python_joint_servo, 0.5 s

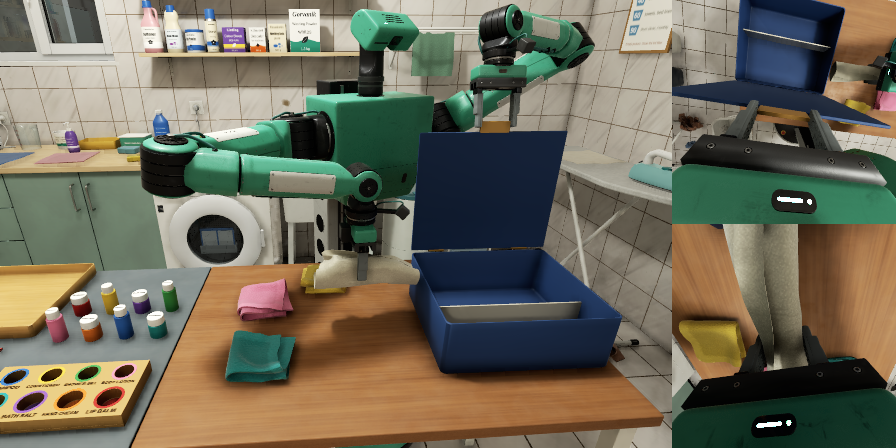R joints 96 58 -104 137 -94 81 8, 386 -222 943, -1 0 -100, 95 -32 -1, 46. L joints 137 41 -95 122 -58 86 56, 411 118 1253, 21 -10 -97, -41 -91 0, 70. Torso joints 630. Base. Camera 1072 -630 1391, -82 42 -39, 45 89 0
right.servo_j([1.678, 1.007, -1.822, 2.399, -1.645, 1.422, 0.146])
right.gripper.move(0.046)
left.servo_j([2.389, 0.724, -1.660, 2.125, -1.011, 1.505, 0.978])
left.gripper.move(0.070)
torso.move(0.630)
base.move(0.000, 0.000, 0.000)

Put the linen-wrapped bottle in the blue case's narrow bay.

right.servo_j([1.759, 0.909, -1.763, 2.253, -1.506, 1.464, 0.118])
right.gripper.move(0.038)
left.servo_j([2.387, 0.728, -1.659, 2.123, -1.007, 1.502, 0.978])
left.gripper.move(0.065)
torso.move(0.629)
